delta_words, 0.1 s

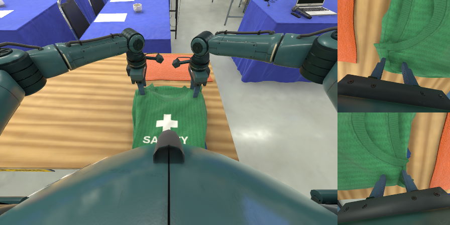R 113 433 435, 1 100 -2, -12 2 99, 44. L -115 427 445, 1 100 0, 0 0 -100, 44. Base. Head 0 54. Camera 1303, 0 81 59, 100 0 0

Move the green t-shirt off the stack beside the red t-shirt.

R down 4 near 1 tipaway 0 L down 4 E500500
